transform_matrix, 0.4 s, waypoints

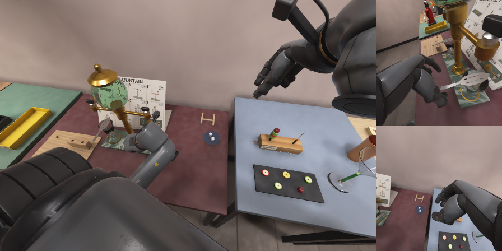R 445 49 523, -4 31 -95, 100 9 -1, 24, tips 17 26 124, 25 67 125, 6 67 125, -13 41 67. L 301 392 181, 33 11 -94, 49 -87 7, 38, tips 16 -11 119, 27 -87 123, 6 -44 75, -13 -40 67. Camera 115 40 735, 53 33 -78, 53 -85 0
right matrix: -0.080 0.996 -0.040 0.445 0.946 0.089 0.313 0.049 0.315 -0.012 -0.949 0.523; gripper: 0.024; thumb: 0.017 0.026 0.124; index: 0.025 0.067 0.125; middle: 0.006 0.067 0.125; ring: -0.013 0.041 0.067
left matrix: 0.808 0.490 0.326 0.301 0.482 -0.869 0.111 0.392 0.338 0.068 -0.939 0.181; gripper: 0.038; thumb: 0.016 -0.011 0.119; index: 0.027 -0.087 0.123; middle: 0.006 -0.044 0.075; ring: -0.013 -0.040 0.067

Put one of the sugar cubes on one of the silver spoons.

right matrix: -0.080 0.996 -0.040 0.445 0.946 0.089 0.313 0.050 0.315 -0.012 -0.949 0.523; index: 0.025 0.067 0.124; middle: 0.006 0.068 0.125; ring: -0.013 0.041 0.066
left gripper: 0.070; thumb: 0.018 0.012 0.122; index: 0.029 -0.105 0.124
